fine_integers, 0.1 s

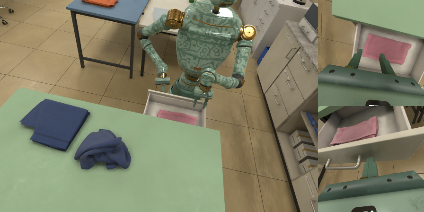R 289 -212 725, 79 24 -56, 20 -97 -14, 0. L 489 29 878, 26 2 -97, -1 -100 -2, 51. Base. Camera 1368 -222 1756, -68 0 -74, -15 98 14
28877,-21152,72535,-25972,-1630,-13365,0,48906,2856,87763,-30934,236,-4071,5059,0,0,0

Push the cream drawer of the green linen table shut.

30205,-21221,72498,-25976,-1627,-13357,18,48918,2862,87754,-30935,236,-4067,5059,-11,3,-2
